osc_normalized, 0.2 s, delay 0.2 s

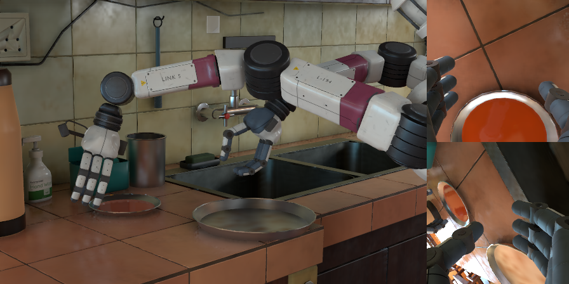R 612 260 247, 26 61 -75, -44 -61 -66, 32, tips 0 -26 144, 23 24 146, 0 24 146, -23 24 146. L 722 599 209, 9 33 -94, 88 -47 -9, 95, tips 0 58 145, 23 -56 147, 0 -56 147, -23 -55 147. Camera -530 1410 590, 71 -68 -18, -69 -73 1

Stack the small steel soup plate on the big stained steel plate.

[0.027, 0.075, -0.031, 0.073, -0.085, 0.147, 0.48, 0.000, 0.000, 0.000, 0.000, 0.000, 0.000, 0.000, 0.000, 0.000, 0.000, 0.000, 0.000, 0.000, 0.000, 0.000, 0.000, 0.000, 0.000, -0.52, 0.000, 0.000, 0.000, 0.000, 0.000, 0.000, 0.000, 0.000, 0.000, 0.000, 0.000, 0.000]
